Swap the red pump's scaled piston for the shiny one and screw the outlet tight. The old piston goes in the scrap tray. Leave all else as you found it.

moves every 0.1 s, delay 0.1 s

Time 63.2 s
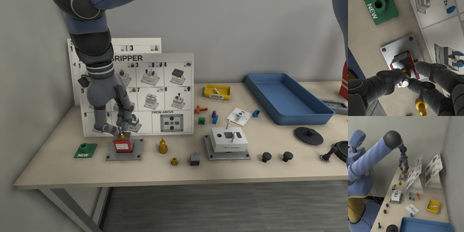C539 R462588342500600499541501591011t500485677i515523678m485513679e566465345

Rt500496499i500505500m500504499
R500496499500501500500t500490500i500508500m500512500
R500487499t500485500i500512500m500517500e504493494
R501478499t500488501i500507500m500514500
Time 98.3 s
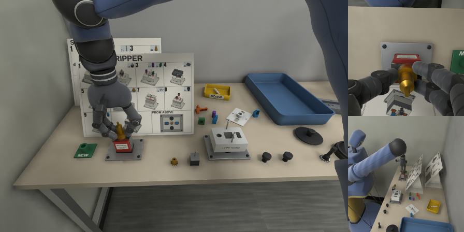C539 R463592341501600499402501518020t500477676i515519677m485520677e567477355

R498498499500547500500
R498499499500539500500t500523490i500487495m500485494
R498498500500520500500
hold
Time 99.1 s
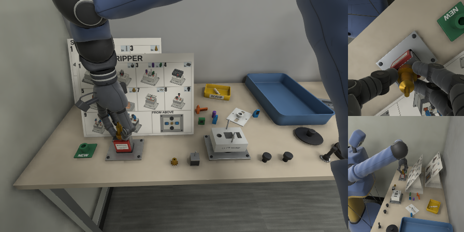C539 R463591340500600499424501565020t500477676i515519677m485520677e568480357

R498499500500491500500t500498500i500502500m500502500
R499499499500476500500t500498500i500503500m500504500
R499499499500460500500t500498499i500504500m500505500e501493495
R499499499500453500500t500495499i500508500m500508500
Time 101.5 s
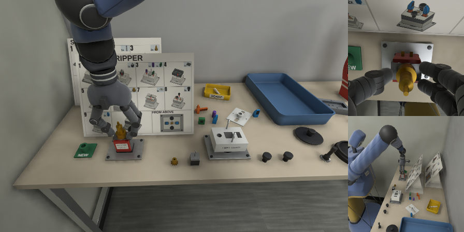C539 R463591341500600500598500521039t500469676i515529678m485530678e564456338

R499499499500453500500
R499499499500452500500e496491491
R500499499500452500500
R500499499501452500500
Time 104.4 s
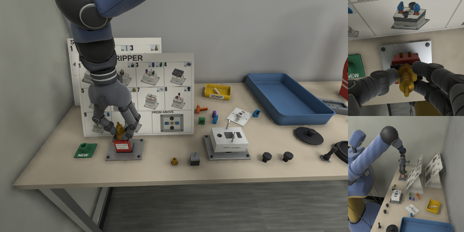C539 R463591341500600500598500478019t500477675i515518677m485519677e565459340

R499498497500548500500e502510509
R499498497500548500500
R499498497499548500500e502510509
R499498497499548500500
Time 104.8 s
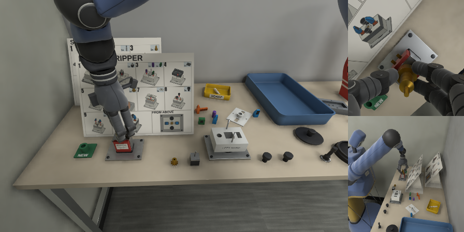C539 R463592341500600501550501414019t500477675i515518677m485519677e566464345

R499498497500548500500
R498498497500548500500e501511508
R498498497500548500500
R498498498500548500500e501510508
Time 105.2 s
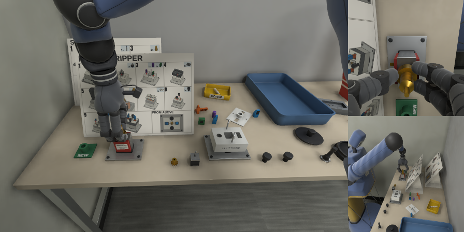C539 R463592341500600500489500401019t500477675i515518677m485519677e566467348

R498498498500548500500
R497498498500548500500e501511509
R497498498499548500500
R497498499500548500500e501511508
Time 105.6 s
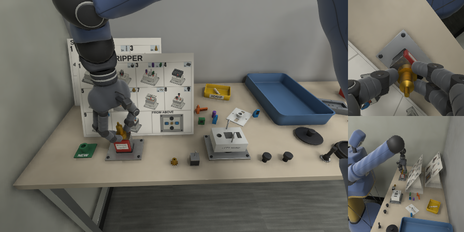C539 R463592341500600500419500441019t500477675i515518677m485520677e567473352

R497498499500547500500
R498498499500532500500
R498498498500513500500
hold
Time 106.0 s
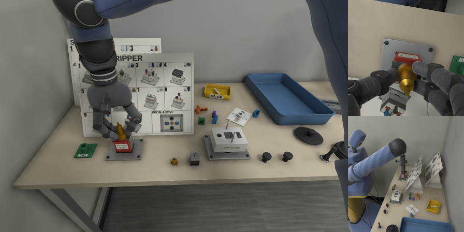C539 R463592341500600500401500490019t500477675i515519677m485518677e568476354

hold
R498499498500515500500e500501501
R498499498500528500500
R498498499500521500500
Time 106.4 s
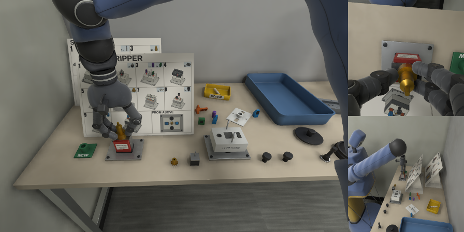C539 R463592340500600500400500501019t500477675i515518677m485519677e567476354

hold
R498499501i500487494m500479491
hold
Rt500521492i500490496m500484494
R498498501500502500500t500507498i500497499m500495499
Rt500499500i500501500m500501500
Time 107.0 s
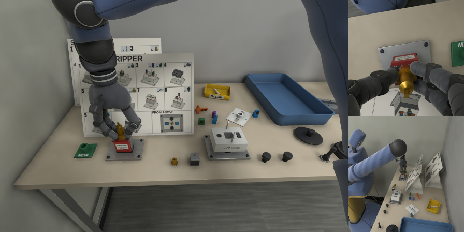C539 R463592340500600500402500518018t500477676i515515676m485520677e567478355

R499499501500502500500t500498500i500502500m500502500
R499499501500502500500t500498499i500503500m500503500
R499498500t500497500i500503500m500504500
R499495499500501500500t500488500i500517500m500513500
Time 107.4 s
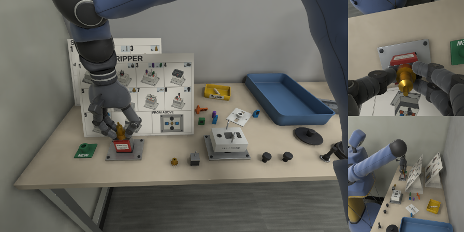C539 R463592341500600499402500520026t500473676i515519677m485523678e568478355

R499486498t500483500i500523500m500515500
R499474498t500489500i500517500
R499462499t500497500i500507500e506479484
R500455498e507475480
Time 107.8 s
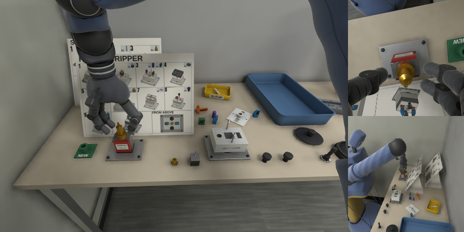C539 R463583340500600499402500520057t500458676i515539677m485537678e570472351

R502451491i500499501e509475479
R504452483e510476479
R507458474
R509464468e512480480
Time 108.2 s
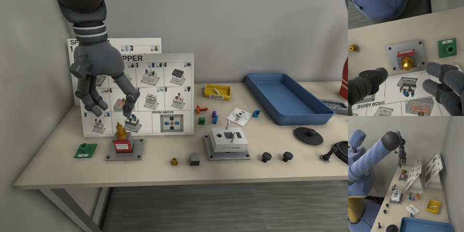C539 R464565337500600499402500521056t500460676i515539678m485538678e573463344

R509472471e512474472
R507479477e511470466
R503488486e506481477
R500496495e502495494
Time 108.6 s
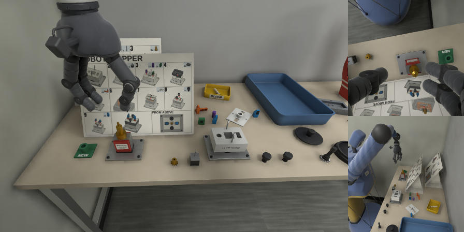C539 R468552325500600500402500521056t500460676i515539678m485538678e579451331

Re501502501
hold
hold
hold
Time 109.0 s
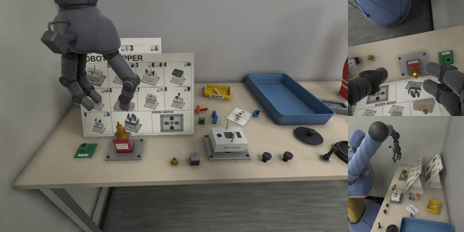C539 R469551324500600499402500521056t500460676i515539678m485538678e579450329

R499499497
hold
hold
hold
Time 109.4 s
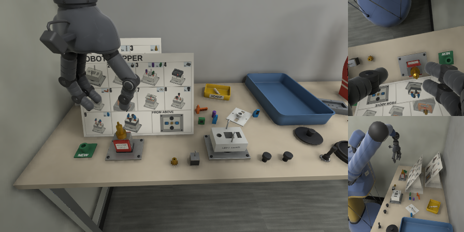C539 R469551324500600499402500521056t500460676i515539678m485538678e579450329

hold
hold
hold
hold
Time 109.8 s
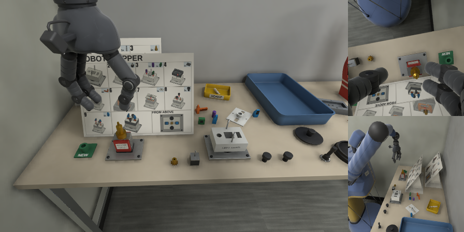C539 R469551324500600499402500521056t500460676i515539678m485538678e579450329

hold
hold
hold
hold
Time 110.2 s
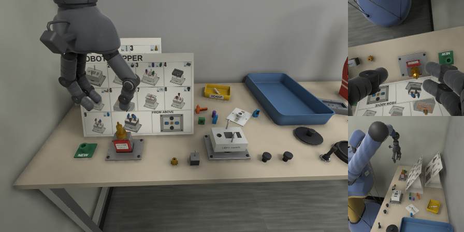C539 R469551324500600499402500521056t500460676i515539678m485538678e579450329

done
